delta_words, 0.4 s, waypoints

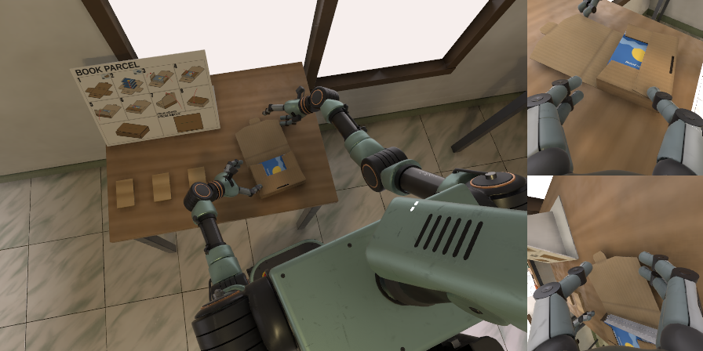R 58 1097 596, -62 77 15, 77 63 -3, 66, tips 0 -41 146, 12 41 147, -12 42 147. L -37 1104 368, 60 62 50, 66 -4 -75, 92, tips 0 55 145, 12 -54 146, -12 -54 147. Base. Camera 1151, 1 95 32, 100 -2 0

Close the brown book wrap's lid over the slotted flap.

R right 6 up 37 near 23 tipaway 15 tipleft 7 close 2t500500500i500499500m500498499 L left 1 down 6 tipaway 1 tipleft 2 close 15t500488500i500500500m500501500 B500500500
